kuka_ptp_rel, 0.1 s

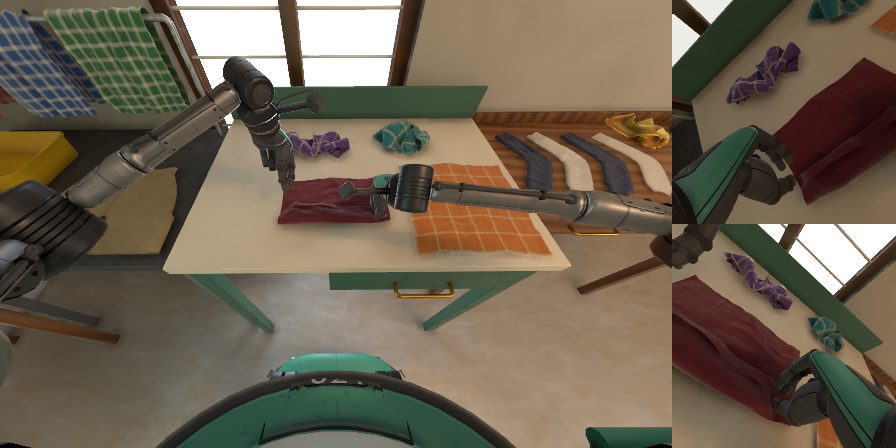R joints 78 48 -93 120 31 -73 83, 484 -104 866, 6 0 -100, 100 0 6, 6, tips 15 37 125, 23 58 126, 6 58 125, -10 40 66, -22 39 59. L joints 69 34 -60 94 59 -97 49, 512 120 930, -42 0 -91, -91 0 42, 12, tips 15 -34 124, 24 -61 126, 6 -60 126, -10 -41 66, -21 -39 60. Torso joints 260. Base. Head 0 48. Camera 124 0 1303, 58 0 -81, 0 -100 0

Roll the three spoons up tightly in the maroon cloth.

R: PTP_REL {A1 -0.04, A2 -0.02, A3 0.00, A4 0.08, A5 -0.05, A6 -0.08, A7 0.07}
R: GRIP(10.7)
L: GRIP(12.6)
